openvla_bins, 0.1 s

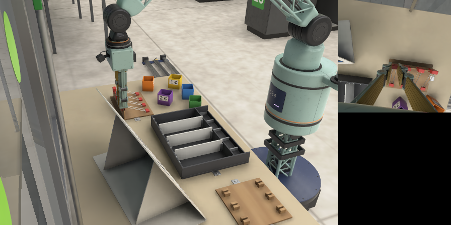R -190 -47 1341, -2 85 53, -35 -51 79, 21. Camera 754, 1 -85 -53

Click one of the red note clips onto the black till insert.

130 119 118 128 128 128 0
